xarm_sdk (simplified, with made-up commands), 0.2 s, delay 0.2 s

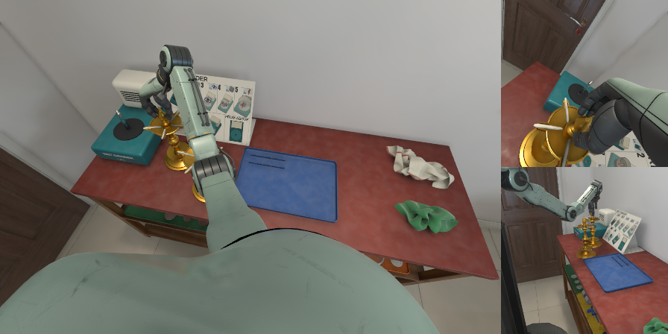R 472 613 279, 1 3 -100, -13 99 3, 34, tips 19 30 148, 31 83 151, 8 82 149, -13 49 80. Base. Head 28 57. Camera 92 33 844, 48 26 -84, 47 -88 0
arm.set_servo_cartesian([472.0, 612.7, 278.6, 178.5, 0.7, -172.3])
arm.set_gripper_position(250)
arm.move_thumb(19.4, 29.6, 148.4)
arm.move_index(31.1, 82.8, 150.5)
arm.move_middle(8.3, 82.2, 149.3)
arm.move_ring(-13.2, 48.7, 79.8)
base.move(0.0, 0.0, 0.0)
head.move(28.1, 56.8)

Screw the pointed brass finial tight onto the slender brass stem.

arm.set_servo_cartesian([471.7, 613.1, 279.4, 178.3, 0.1, -146.4])
arm.move_thumb(19.3, 29.5, 148.3)
arm.move_index(31.0, 82.4, 150.5)
arm.move_ring(-13.3, 49.0, 79.0)
